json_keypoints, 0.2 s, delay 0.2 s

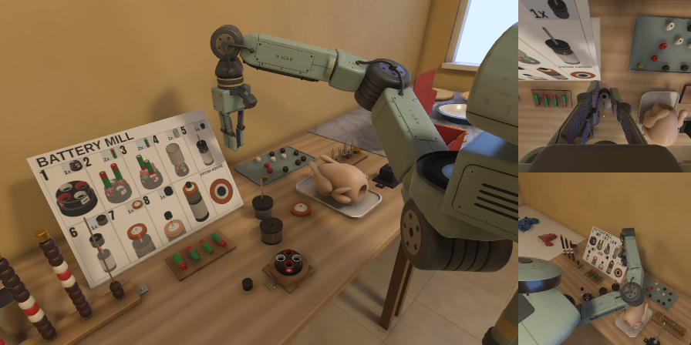R 749 13 195, 5 0 -100, 1 -100 0, 18. Base. Camera 153 421 510, 67 -55 -50, -65 -75 -5
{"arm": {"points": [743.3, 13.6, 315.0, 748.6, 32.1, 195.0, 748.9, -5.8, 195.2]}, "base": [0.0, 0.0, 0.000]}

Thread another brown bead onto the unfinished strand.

{"arm": {"points": [713.9, 108.8, 348.0, 721.3, 126.1, 228.2, 721.5, 90.8, 228.3]}, "base": [0.1, 0.0, 0.000]}
